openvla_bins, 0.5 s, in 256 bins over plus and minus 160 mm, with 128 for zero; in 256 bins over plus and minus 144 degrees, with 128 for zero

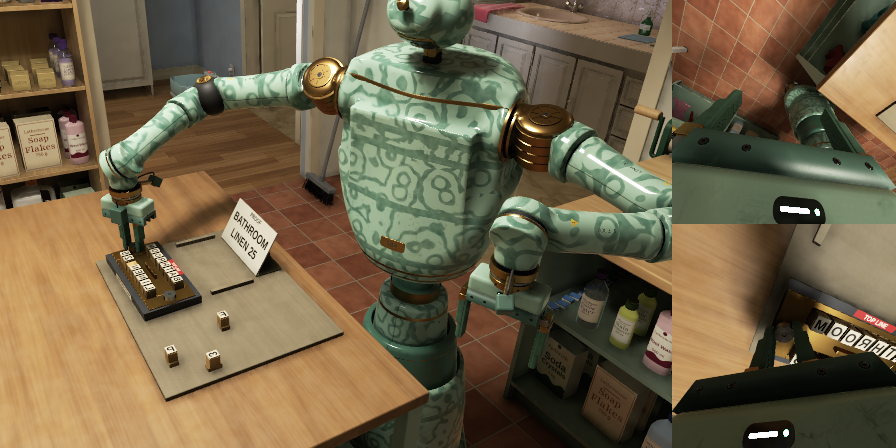R -471 48 1409, -4 87 49, 94 20 -28, 24. L 253 188 954, -4 87 49, -83 -31 47, 110. Base. Camera 799, 4 -87 -49

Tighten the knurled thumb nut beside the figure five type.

128 128 128 127 147 138 28 128 128 128 128 128 128 255 128 128 128
